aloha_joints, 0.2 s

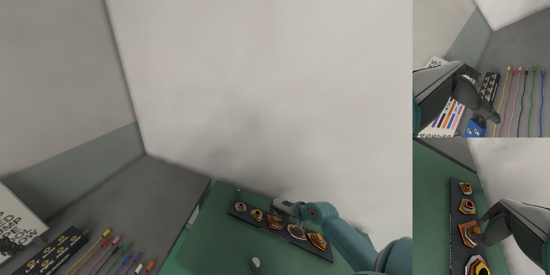R joints -28 30 29 107 47 -53 -16, 300 -480 59, 2 -1 -100, 100 -3 2, 15, tips 15 25 124, 15 69 126, 6 43 70. L joints 110 82 -122 129 51 -55 61, 409 341 257, 0 0 -100, -100 0 0, 96, tips 15 12 123, 21 -106 124, 4 -106 125. Torso joints 468. Base. Head -25 30. Camera 108 -38 690, 79 -37 -50, -42 -91 0
[1.928, 1.435, -2.132, 2.258, 0.883, -0.966, 1.059, 1.00, 0.015, 0.012, 0.123, 0.021, -0.106, 0.124, 0.004, -0.106, 0.125, -0.488, 0.520, 0.502, 1.871, 0.825, -0.928, -0.277, 0.16, 0.015, 0.025, 0.124, 0.015, 0.069, 0.126, 0.006, 0.043, 0.070, 0.468, 0.000, 0.000, 0.000, -0.435, 0.523]

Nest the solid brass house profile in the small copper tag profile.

[1.928, 1.436, -2.132, 2.259, 0.883, -0.966, 1.058, 1.00, 0.015, 0.012, 0.123, 0.021, -0.106, 0.124, 0.004, -0.106, 0.125, -0.519, 0.521, 0.536, 1.918, 0.832, -0.953, -0.257, 0.20, 0.015, 0.023, 0.124, 0.015, 0.071, 0.126, 0.006, 0.043, 0.073, 0.468, 0.000, 0.000, 0.000, -0.433, 0.525]
